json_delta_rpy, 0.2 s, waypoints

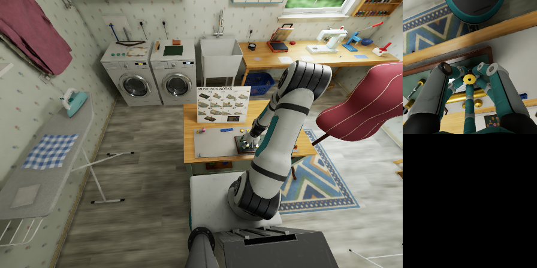R 430 -186 74, 0 0 -100, 95 31 0, 28, tips 0 -22 146, 21 -7 146, 13 18 146, -13 18 147, -21 -7 146. Base. Camera 3 194 941, 53 -5 -84, -9 -100 1

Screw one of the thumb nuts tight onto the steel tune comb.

{"arm": {"position": {"x": 0.2, "y": -0.6, "z": -0.2}, "rotation": {"roll": 0.0, "pitch": 0.3, "yaw": 26.3}, "thumb": {"thumb_x": 0.0, "thumb_y": -0.1, "thumb_z": 0.0}, "index": {"index_x": 0.1, "index_y": 0.1, "index_z": 0.0}, "middle": {"middle_x": -0.1, "middle_y": -0.1, "middle_z": 0.0}, "ring": {"ring_x": -0.2, "ring_y": 0.0, "ring_z": -0.3}, "little": {"little_x": 0.1, "little_y": 0.2, "little_z": -0.2}}, "base": {"forward": 0.0, "left": 0.2, "turn_left": 0.0}}
